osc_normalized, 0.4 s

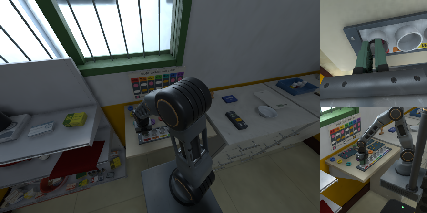R 381 128 42, 0 0 -100, -6 -100 0, 9. Base. Camera 16 142 649, 66 -21 -72, -30 -95 0

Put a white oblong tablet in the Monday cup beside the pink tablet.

[0.000, 0.000, 0.000, 0.000, 0.000, 0.000, 0.49, 0.000, 0.000, 0.000]
